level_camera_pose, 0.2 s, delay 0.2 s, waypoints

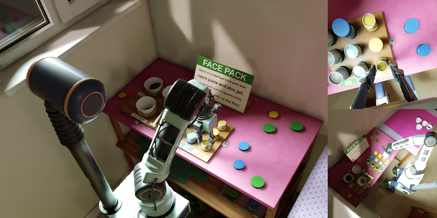R 40 1096 821, 1 100 0, 78 -1 -63, 45. Base. Camera 1146, -10 72 69, 99 13 0
R510774455501600500578499437045 B500500500

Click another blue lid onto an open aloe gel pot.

R519760455501600500578499437068
